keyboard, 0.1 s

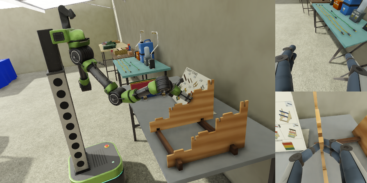R 259 485 1083, 77 63 10, 16 -4 -99, 2, tips 0 -9 144, 12 10 146, -12 11 145. L -530 419 2177, 15 58 80, 98 0 -19, 126, tips 0 75 145, 12 -74 147, -12 -74 147. Base. Camera 692, -4 35 94, 99 12 0

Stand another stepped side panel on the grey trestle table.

R> f1 x2
